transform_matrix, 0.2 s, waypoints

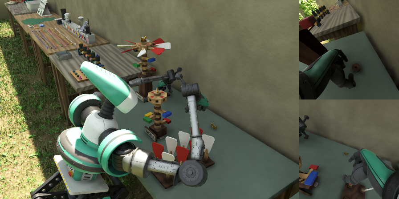R 541 -172 983, 0 42 -91, 100 -1 0, 32, tips 15 14 124, 14 79 125, 7 43 75, -10 40 66, -21 39 60. L 777 368 783, 30 8 -95, 20 -98 -2, 28, tips 16 -17 107, 16 -77 108, 6 -44 74, -10 -40 66, -22 -39 59. Base. Camera -198 -976 1629, 46 75 -48, 84 -54 -3
right matrix: 0.006 1.000 0.003 0.541 0.906 -0.007 0.422 -0.172 0.422 0.000 -0.906 0.983; gripper: 0.032; thumb: 0.015 0.014 0.124; index: 0.014 0.079 0.125; middle: 0.007 0.043 0.075; ring: -0.010 0.040 0.066; little: -0.021 0.039 0.060
left matrix: 0.934 0.197 0.298 0.777 0.181 -0.980 0.082 0.368 0.308 -0.023 -0.951 0.783; gripper: 0.028; thumb: 0.016 -0.017 0.107; index: 0.016 -0.077 0.108; middle: 0.006 -0.044 0.074; ring: -0.010 -0.040 0.066; little: -0.022 -0.039 0.059
base: 0.000 0.000 0.000

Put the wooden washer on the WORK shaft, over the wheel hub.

right index: 0.015 0.078 0.125
left matrix: 0.934 0.197 0.298 0.779 0.180 -0.980 0.081 0.370 0.308 -0.022 -0.951 0.781; thumb: 0.016 -0.017 0.106; index: 0.016 -0.076 0.107; little: -0.021 -0.039 0.060
